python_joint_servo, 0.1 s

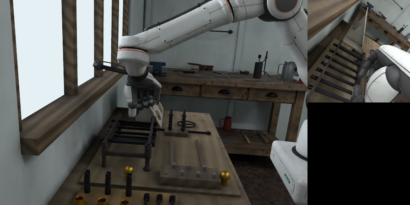R joints -13 33 84 -70 94 91, 677 -17 177, 1 -9 -100, -2 -100 9, 9, tips 24 45 154, 25 89 157, 9 62 105, -14 57 94, -30 55 85. Torso joints 511. Base. Camera 476 891 481, 15 -96 -26, -98 -16 5
arm.servo_j([-0.229, 0.577, 1.464, -1.223, 1.640, 1.589])
arm.gripper.move(0.009)
arm.move_thumb(0.024, 0.045, 0.154)
arm.move_index(0.025, 0.089, 0.157)
arm.move_middle(0.009, 0.062, 0.105)
arm.move_ring(-0.014, 0.057, 0.094)
arm.move_little(-0.030, 0.055, 0.085)
torso.move(0.511)
base.move(0.000, 0.000, 0.000)

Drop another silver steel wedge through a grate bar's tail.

arm.servo_j([-0.289, 0.512, 1.614, -1.196, 1.607, 1.702])
arm.move_index(0.024, 0.089, 0.157)
arm.move_middle(0.009, 0.062, 0.106)
